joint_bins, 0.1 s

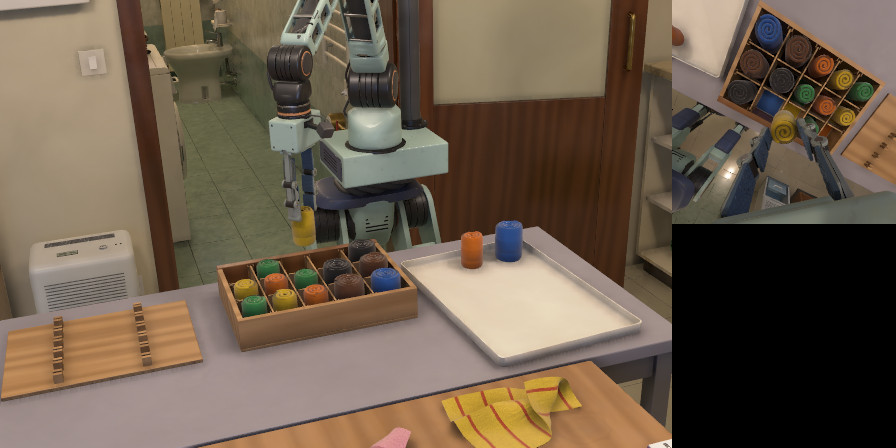R joints 31 23 -7 99 4 58 -84, 421 -285 189, 0 1 -100, 71 -71 -1, 46. Torso joints 373. Base. Camera 1948 -633 801, -89 24 -39, 28 96 -5

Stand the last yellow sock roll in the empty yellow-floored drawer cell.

130 130 128 126 128 128 126 76 128 128 128 128
